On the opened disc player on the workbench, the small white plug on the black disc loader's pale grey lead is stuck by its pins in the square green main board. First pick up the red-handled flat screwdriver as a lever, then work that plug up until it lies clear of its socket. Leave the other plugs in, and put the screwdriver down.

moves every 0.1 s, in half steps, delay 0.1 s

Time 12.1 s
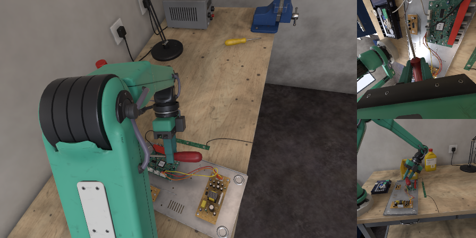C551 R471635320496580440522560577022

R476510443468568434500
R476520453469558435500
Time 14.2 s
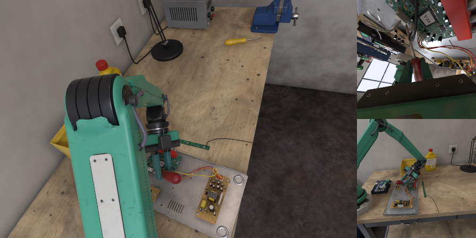C551 R463647314502563422578547541022

R506514499520492510500
R506514499520492510500
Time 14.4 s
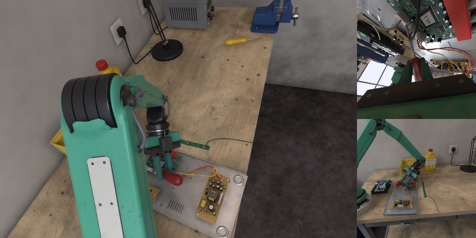C551 R463648313502567426576547545022

R504512501517494508500
R503506500515494507500
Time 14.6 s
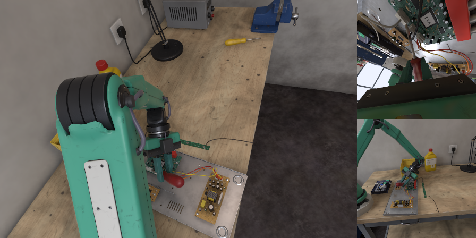C551 R464649313501571430574547549022

R500500500
R499496502
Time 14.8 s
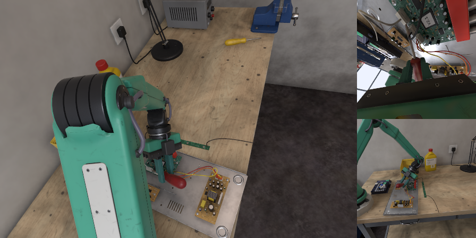C551 R464650313501574433572546552022

R499492502
R498490503503500500500
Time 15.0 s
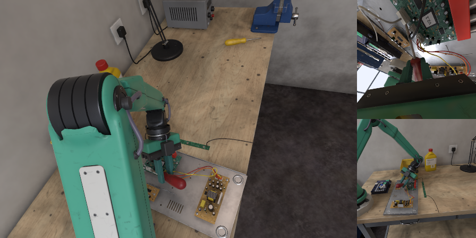C551 R464650313501575434571545553022

R495490503
R495490503503498500500
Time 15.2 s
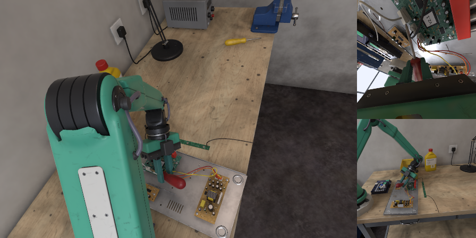C551 R464649313501576435571545554022

R492490504503498500500
R488490506504498498500
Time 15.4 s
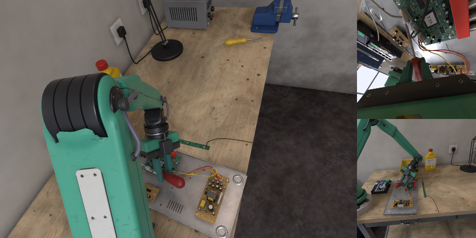C551 R463648314502576435571544554022

R485492506
R484496508502498497500
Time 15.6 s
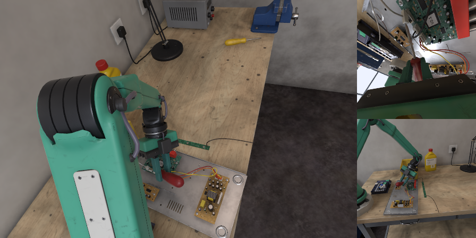C551 R463647314502577436571544555022

R481500508502498497500
R481502508502498497500
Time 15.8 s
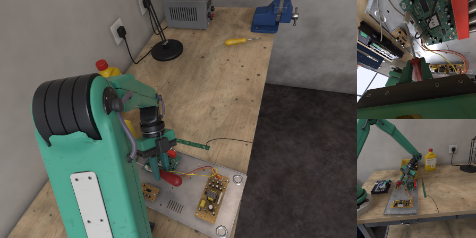C551 R461646315503578437571543556022

R481506508504498495500
R482510506
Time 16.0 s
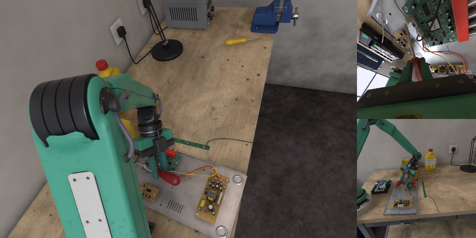C551 R460647315504578438571541557021

R485512506502498497500
R488510506
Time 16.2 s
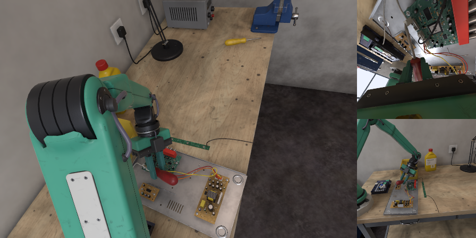C551 R458647316505579439571540558021

R496500502
R502488497498502499500
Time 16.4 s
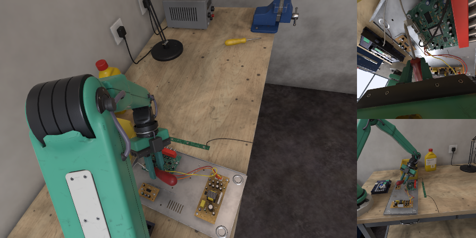C551 R458648316506579439571540559021

R513482493496502502500
R521484489495502503500
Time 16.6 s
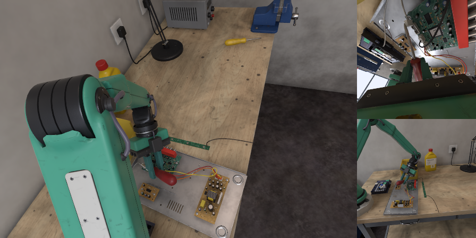C551 R458647316506579439571540558021

R527494488493504505500
R526506487495504503500
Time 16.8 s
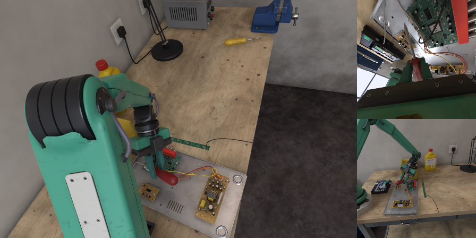C551 R459646316505578438571541558021

R513520493
R500528497500500500500
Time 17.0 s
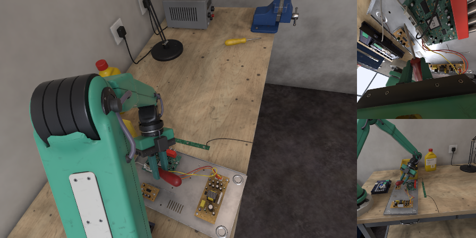C551 R462646315503577437571543556021

R494524501
R494514501
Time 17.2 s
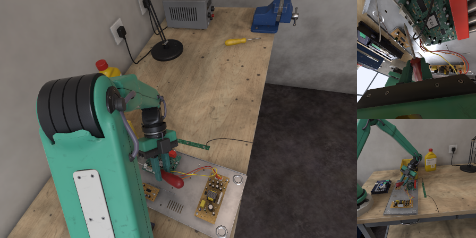C551 R462648314503577436571543555021

hold
hold
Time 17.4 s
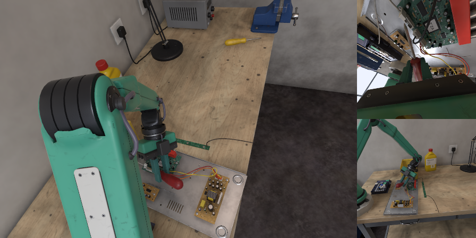C551 R462650314503577437571543556021

hold
R504498501483498502500
R508498503469498504500
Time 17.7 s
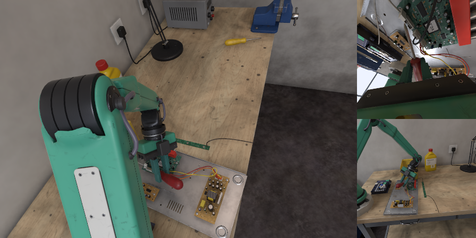C551 R462650314503577437571543556021

R505498504468498502500
R499500504476500499500
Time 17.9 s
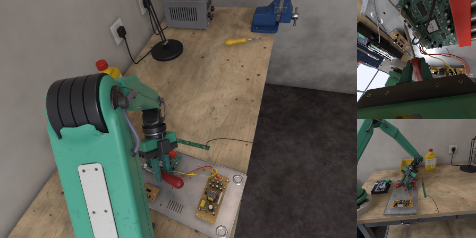C551 R462650314503573431570547553021

R491500505487500494500
R484500508493500492500
